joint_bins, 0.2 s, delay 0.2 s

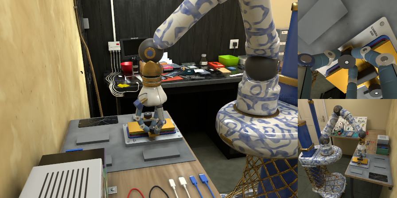R joints -28 29 -42 115 27 46 51, 465 -50 56, 0 0 -100, 15 -99 0, 27, tips 0 -21 146, 18 6 146, -13 20 146. Torso joints 490. Base. Camera 748 570 418, -37 -86 -36, -91 41 -3

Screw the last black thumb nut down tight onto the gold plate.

128 128 128 128 128 128 128 78 128 126 128 133 133 128 123 126 128 128 128 128 128
